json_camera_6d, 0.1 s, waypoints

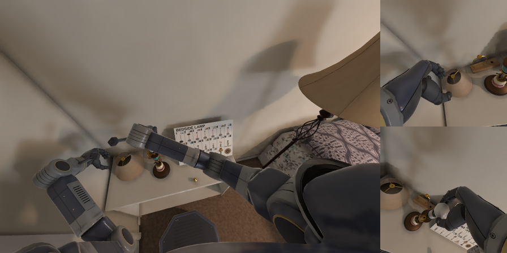R -208 81 640, 0 64 77, -25 -75 62, 39, tips 14 19 124, 24 73 125, 6 73 125, -10 43 56, -22 41 51. L -417 176 630, 19 56 81, 39 71 -59, 44, tips 15 -17 124, 24 -76 126, 6 -77 126, -10 -40 66, -21 -39 59. Base. Camera 921, 0 -64 -77
{"right": {"position": [-0.208, 0.081, 0.640], "rotation": [-0.969, 0.188, -0.162, -0.248, -0.746, 0.618], "gripper": 0.039, "thumb": [0.014, 0.019, 0.124], "index": [0.024, 0.073, 0.125], "middle": [0.006, 0.073, 0.125], "ring": [-0.010, 0.043, 0.056], "little": [-0.022, 0.041, 0.051]}, "left": {"position": [-0.417, 0.176, 0.630], "rotation": [0.900, -0.427, 0.086, 0.392, 0.709, -0.585], "gripper": 0.044, "thumb": [0.015, -0.017, 0.124], "index": [0.024, -0.076, 0.126], "middle": [0.006, -0.077, 0.126], "ring": [-0.010, -0.040, 0.066], "little": [-0.021, -0.039, 0.059]}, "base": [0.000, 0.000, 0.000]}

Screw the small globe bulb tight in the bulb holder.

{"right": {"position": [-0.208, 0.080, 0.640], "rotation": [-0.976, -0.165, 0.139, 0.216, -0.750, 0.625], "gripper": 0.025, "thumb": [0.016, 0.030, 0.122], "index": [0.023, 0.068, 0.124], "middle": [0.006, 0.069, 0.124], "ring": [-0.011, 0.043, 0.056], "little": [-0.021, 0.041, 0.052]}, "left": {"position": [-0.417, 0.175, 0.631], "rotation": [0.901, -0.426, 0.087, 0.393, 0.711, -0.583], "gripper": 0.044, "thumb": [0.014, -0.017, 0.124], "index": [0.024, -0.076, 0.125], "middle": [0.006, -0.076, 0.126], "ring": [-0.010, -0.040, 0.066], "little": [-0.021, -0.040, 0.059]}, "base": [0.000, 0.000, 0.001]}
